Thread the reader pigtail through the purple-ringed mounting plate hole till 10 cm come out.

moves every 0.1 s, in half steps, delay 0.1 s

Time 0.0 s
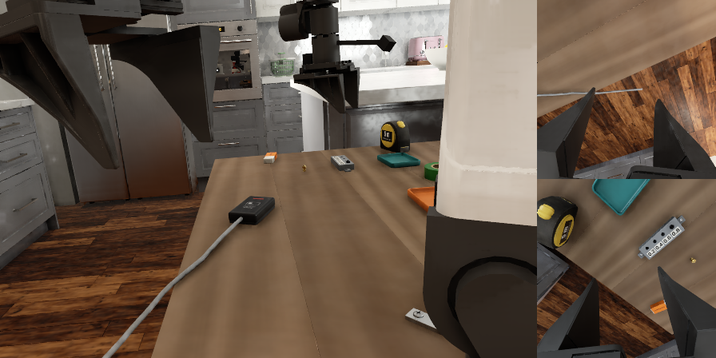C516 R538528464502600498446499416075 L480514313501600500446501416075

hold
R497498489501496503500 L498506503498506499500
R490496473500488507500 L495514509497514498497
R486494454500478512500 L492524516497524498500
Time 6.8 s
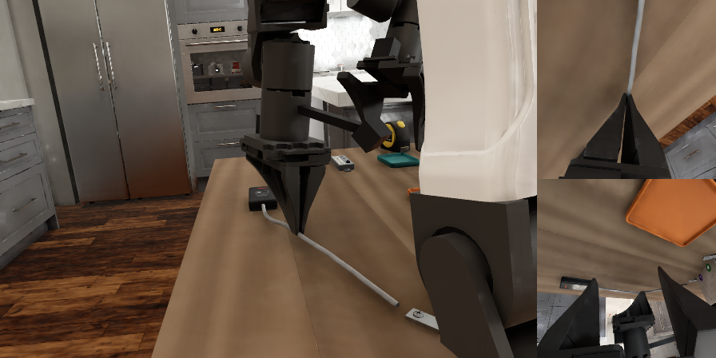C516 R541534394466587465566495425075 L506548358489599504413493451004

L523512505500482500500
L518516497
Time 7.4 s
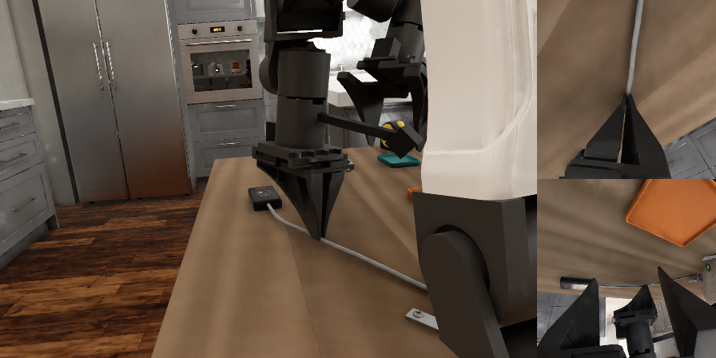C516 R541534394466587465566495425075 L511550359490599503420494440004

L498492496
L496482495502498504500
L497476493
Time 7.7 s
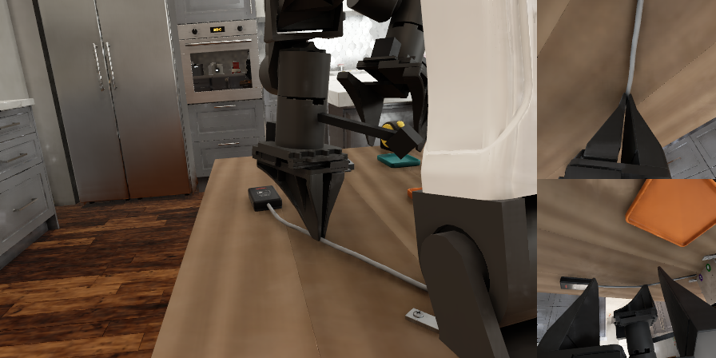C516 R541534394466587465566495425075 L511550359490599503421494440004

L499476495
L500482493
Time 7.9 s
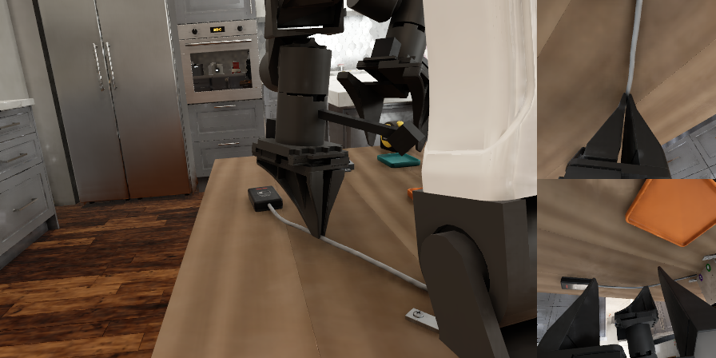C516 R541534394466587465566495425075 L510549358489599504421493439004

L496486491
hold
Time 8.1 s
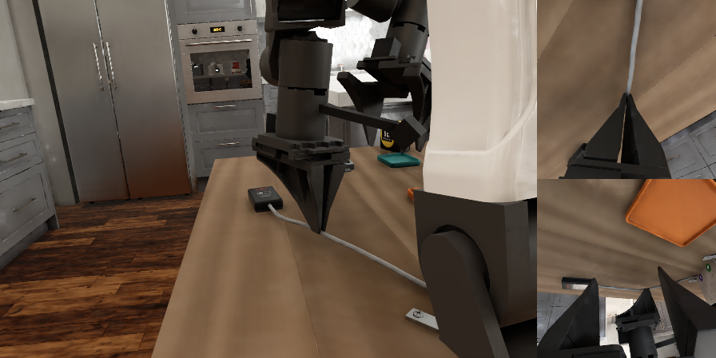C516 R541534394466587465566495425075 L511548358489599504421494439004

hold
hold
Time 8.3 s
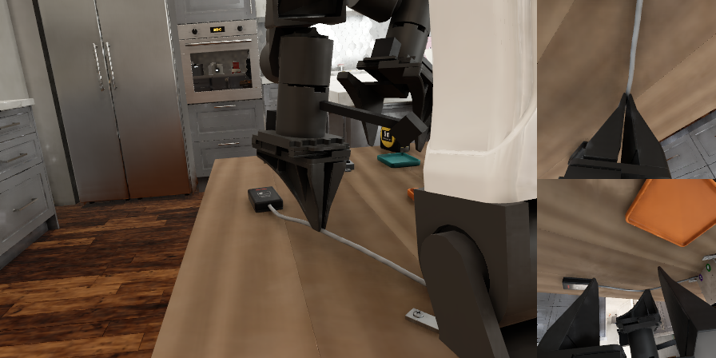C516 R541534394466587465566495425075 L510547357489599505421494439004

L499492495
L500490493
L498490492498498499500
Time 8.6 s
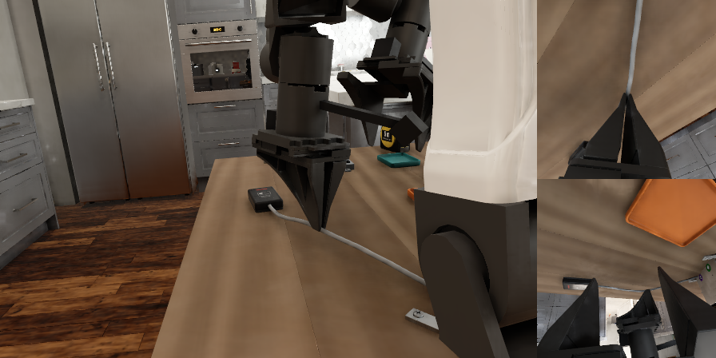C516 R541534394466587465566495425075 L511547357489599504421494439004

L498490492
hold
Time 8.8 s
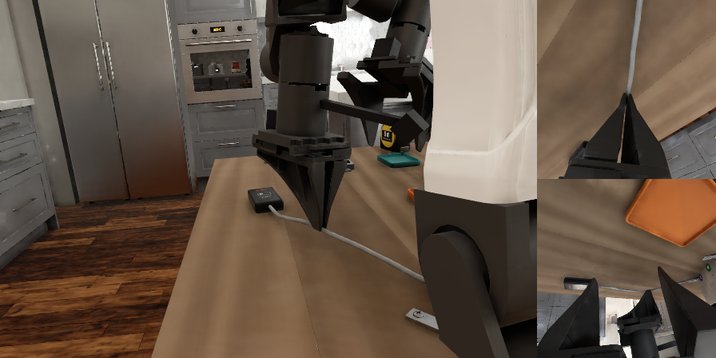C516 R541534394466587465566495425075 L511547357489599503421494439004

hold
hold
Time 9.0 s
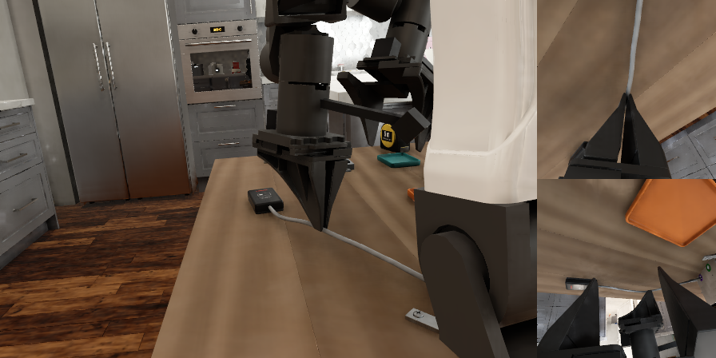C516 R541534394466587465566495425075 L511546356489599503421493439004

L503496495499500502500
L511500490497500501500
L513504487496500500500
L514506485
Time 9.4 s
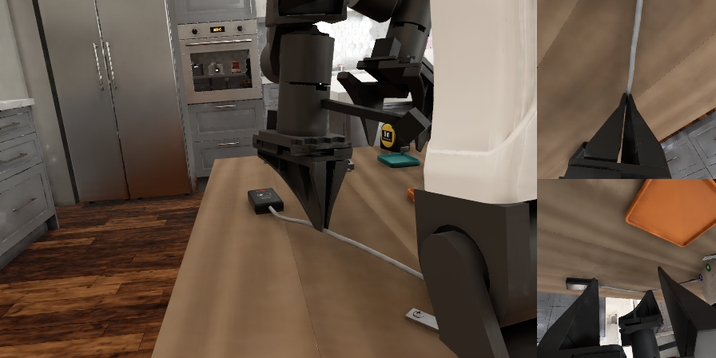C516 R541534394466587465566495425075 L512547356490599502421493439004

L517504480497500498500
L525504473499500497500
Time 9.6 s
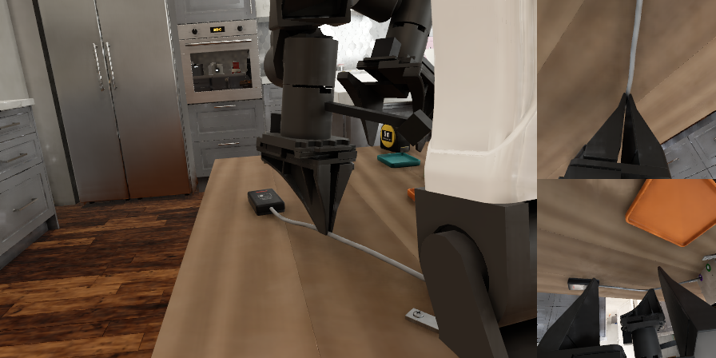C516 R541534394466587465566495425075 L513547355490599501420493440004

L531506467500500496500
L535508461
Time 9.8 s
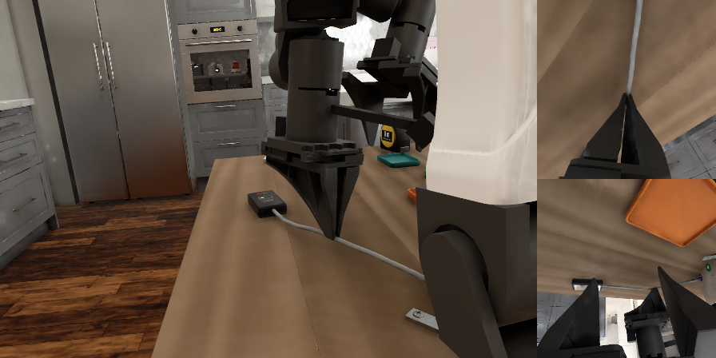C516 R541534394466587465566495425075 L515548352491600500420493440004

L535508458498498496500
L536508456
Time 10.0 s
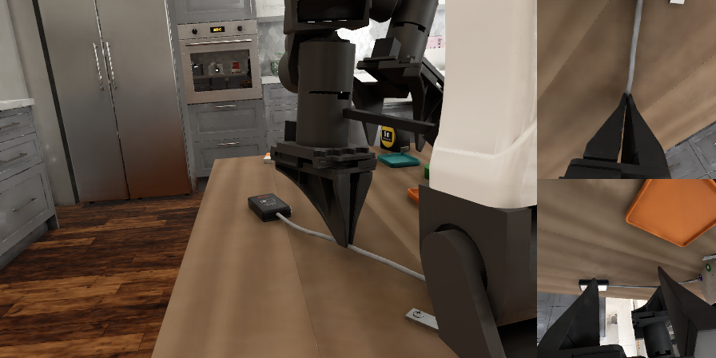C516 R541534394466587465566495425075 L518549349492600500420494440004

L539508456498498496500
L540506454496500495500
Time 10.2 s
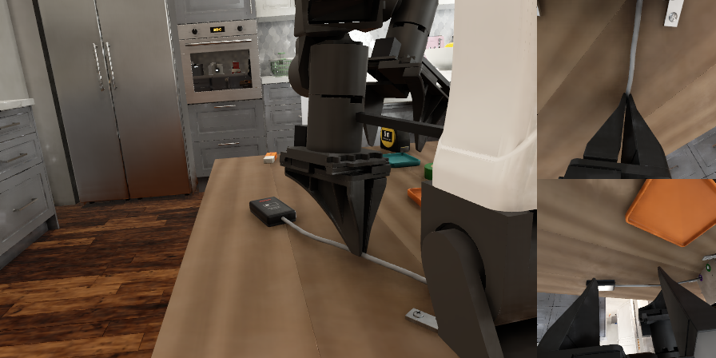C516 R541534394466587465566495425075 L521550345493600499421494439004

L540506457496500495500
L538506457
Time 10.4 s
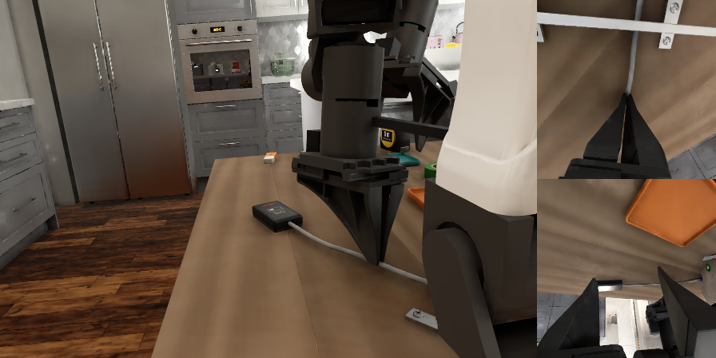C516 R541534394466587465566495425075 L524550341494600498421494440004

L536508459498500496500
L533506461498500496500
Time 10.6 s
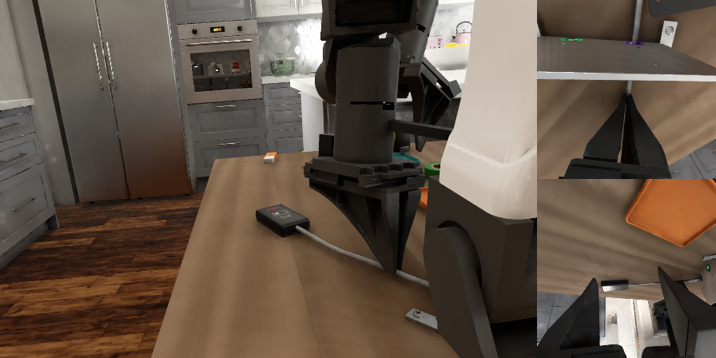C516 R541534394466587465566495425075 L528551337495600497420494440004

L526504469
L520502475
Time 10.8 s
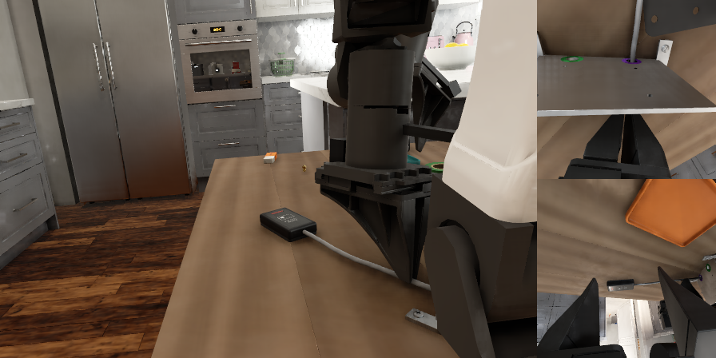C516 R541534394466587465566495425075 L530551334496600496420494440004

L513500482
hold
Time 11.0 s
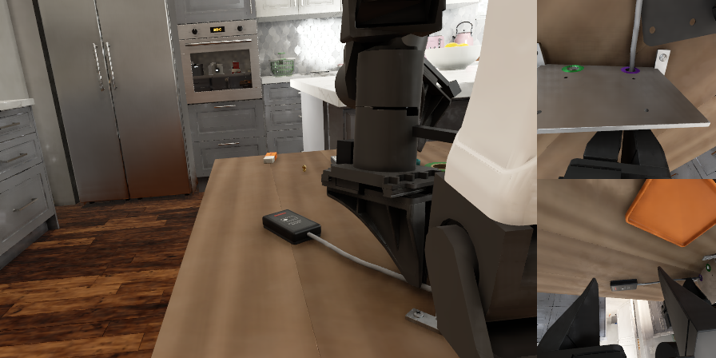C516 R541534394466587465566495425075 L532551333496600497420495440004

L505500491497498498500
hold
L503500490497500498500
hold
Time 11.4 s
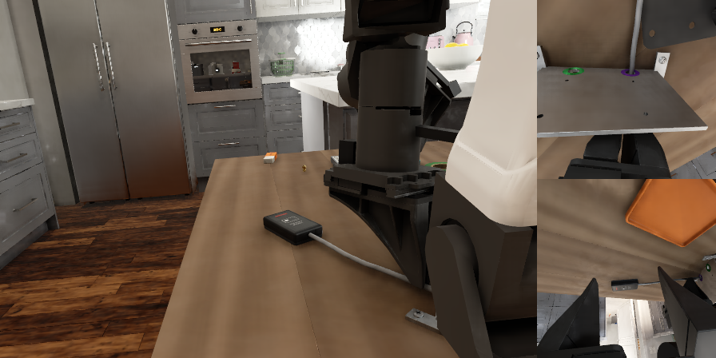C516 R541534394466587465566495425075 L532551333496600497421495439004

hold
L504500493497500498524
hold
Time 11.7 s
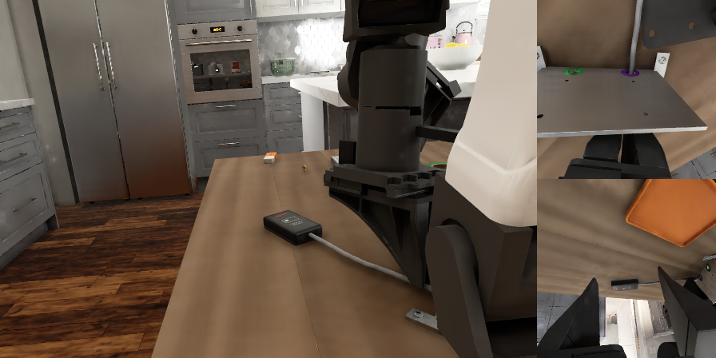C516 R541534394466587465566495425075 L532551333496600497421495439006

hold
hold
